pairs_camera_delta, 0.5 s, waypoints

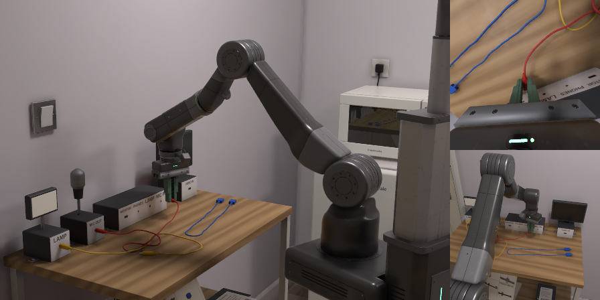R -168 148 2024, -1 97 22, -76 14 -63, 10. Base. Camera 667, 1 -97 -22

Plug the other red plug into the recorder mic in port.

position x=-1 y=+10 z=+42 rotation rx=+0.1 ry=-19.3 rz=-4.1 grip=-10 | base forward=+0 left=+0 turn_left=+0.0
